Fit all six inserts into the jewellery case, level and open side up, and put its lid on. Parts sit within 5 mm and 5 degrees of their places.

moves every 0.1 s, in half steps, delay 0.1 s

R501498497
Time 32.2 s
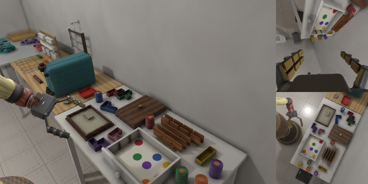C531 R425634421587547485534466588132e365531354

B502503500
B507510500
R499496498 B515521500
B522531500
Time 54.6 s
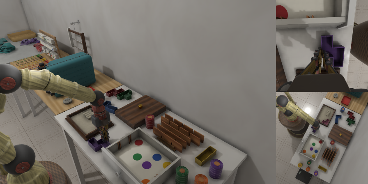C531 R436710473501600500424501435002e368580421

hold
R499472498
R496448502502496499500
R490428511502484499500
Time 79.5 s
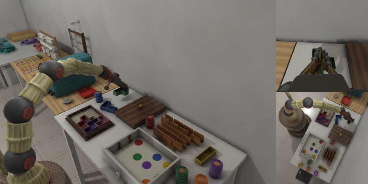C531 R462694592546575548573499431001e386598474

R434492450482466514500
R431496447484466514500
R428496446483464512500
R428498444486462508500
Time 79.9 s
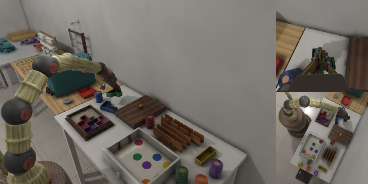C531 R449692582528584547586499449001e384589466

R425498443489460505500
R423498440495460502500
R423496438496460502500
R423496438499460503500
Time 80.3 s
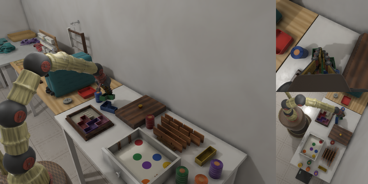C531 R435693572514588546596499473001e379584458

R422496440499458503500
R422498440499458503500
R423500440500458500500
R423498440503460501500
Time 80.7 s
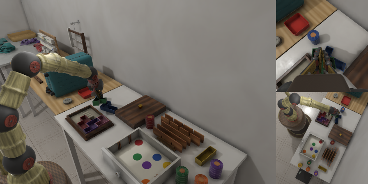C531 R419692560500588548600499501001e374579448

R423496440505460502500
R427496443509462505500
R428496444513462505500
R431498447517464508500
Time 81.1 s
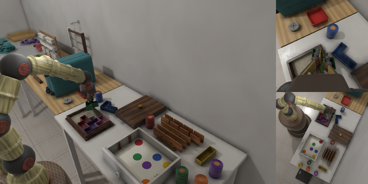C531 R404692549487586549596499527001e369577437

R434496448519464509500
R437498451518466512500
R441500454519468514500
R450502461516474512500
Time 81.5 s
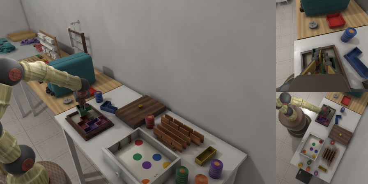C531 R389692538468577555586499552001e365579428

R460502467514478511500
R470506476510484509500
R479508483507488506500
R489506490503494503500
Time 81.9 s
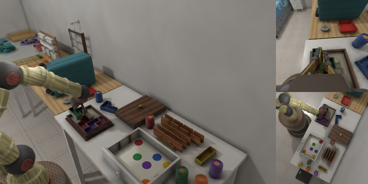C531 R382693533456570556578499562001e365580427

hold
hold
hold
R499498498500502500500
R497502499499504503500
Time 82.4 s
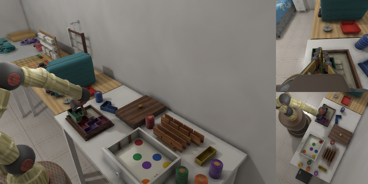C531 R380695532454569556577499564001e365581427

R496502500
R497504499
R499506498500502500500
R501510497
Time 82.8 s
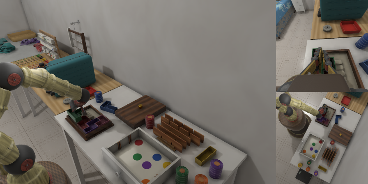C531 R380696532454568557578500563001e366582427

R501514497
R501518497
R500522496
R499522494
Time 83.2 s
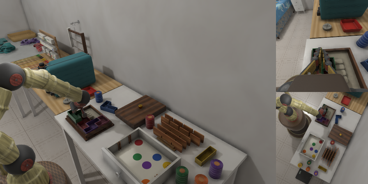C531 R380700532454568557578501562001e367583429

R499520494
R500516496
R498512496
R498508496
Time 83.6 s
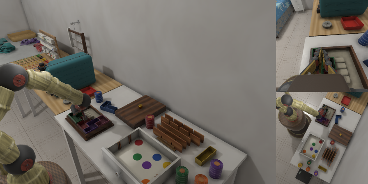C531 R380704532454568557578500562001e368585431

hold
hold
R498498496500500500510
R498498496500500500508
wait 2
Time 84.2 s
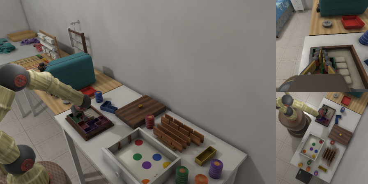C531 R380705532455568557578500562001e368585431

hold
hold
R501496497
hold
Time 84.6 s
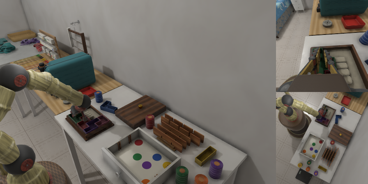C531 R380705532455569557578500562014e368585431

R501492497
R499472498
R501444497500500500506
R508414492
R522402486500504500500
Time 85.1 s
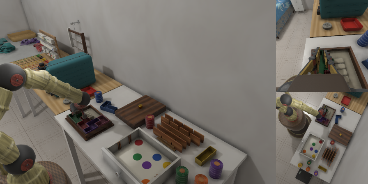C531 R380699532455569557579500562014e367583429

R552418473499512498500e483470462
R581448460497518499500e494478472
R601474451497522499500
R608492448497524499500
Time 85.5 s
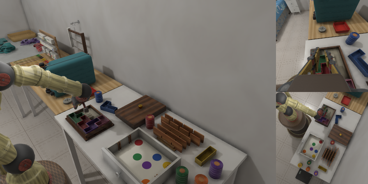C531 R392684526461569560584500555020e362577420

R608498446497526499500
R608498446497526499500
R608498446497526499500
R609498446497526497500
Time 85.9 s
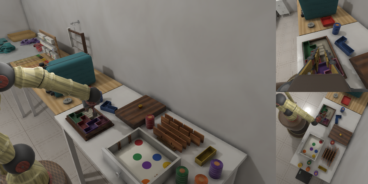C531 R416684514473570566593501537020e365577418

R609500446497526497500
R609500446497526497500
R609500446497526499500
R609500446497526499500
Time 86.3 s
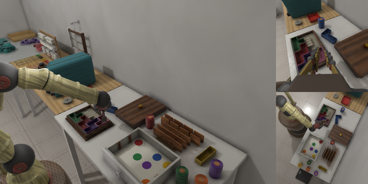C531 R437684503485572568598501521020e370577417

R610500447497526497500
R608500446497526497500
R608498446497526497500
R608498446497526499500
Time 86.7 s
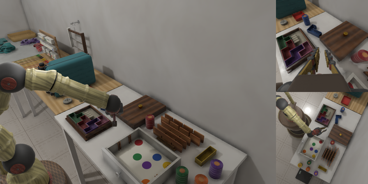C531 R456684494496573568600500506020e375578417

R609498446497526499500
R609500446497526499500
R609500446497526499500
R608498446497526499500
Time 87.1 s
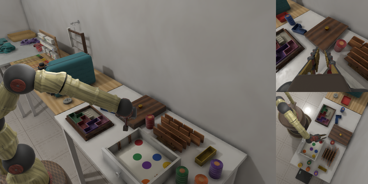C531 R481684482508574567599501487020e387580417

R608498446497526497500
R606498447497526497500
R608498446497526499500
R608498448497526499500
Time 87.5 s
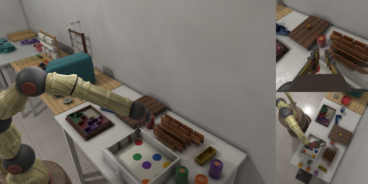C531 R500684473518575564596500472020e394582416

R608500446497526499500
R606498447497526499500
R606498447497528499500
R607498449497528499500
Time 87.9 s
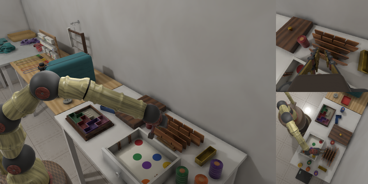C531 R521684462528576558590500456020e406586414

R606498447497526499500
R606498447497526499500
R606498447497526499500
R606498447497526499500
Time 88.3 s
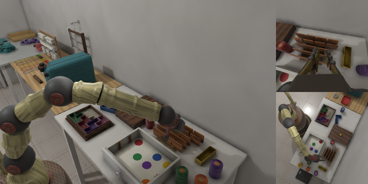C531 R546684450538577550579500439020e421594412

R606498447497526499500
R606502447497526499500
R602516449497526499500
R593532453498524501500
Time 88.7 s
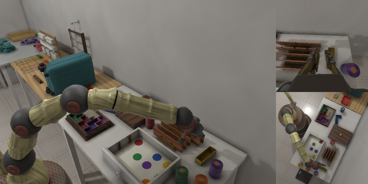C531 R564685440545578543570500428020e430600411

R568552466498518501500
R543562479499512498500
R518558490
R505544496
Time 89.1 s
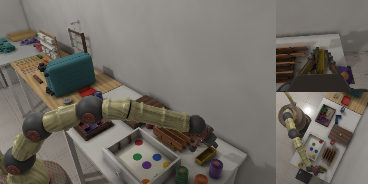C531 R578697434548579537561500421020e442613409

R497524499
hold
hold
hold
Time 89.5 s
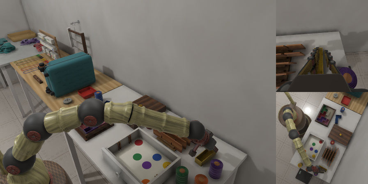C531 R578700433549579537561499421020e443615409

hold
R496496502
R495496502
R495496502
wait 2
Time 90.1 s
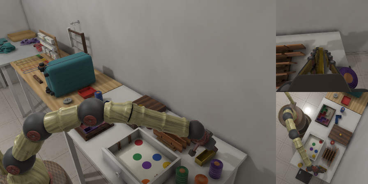C531 R577700434549579537561499421020e443614409

R497510497
R498524495499502498500
R498534495
R499530498501502497500
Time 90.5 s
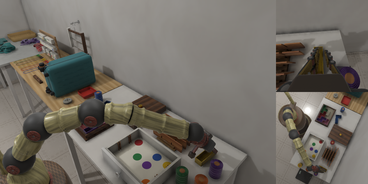C531 R578705433550579536560499420020e443616409

R500520500
R500512500
hold
hold
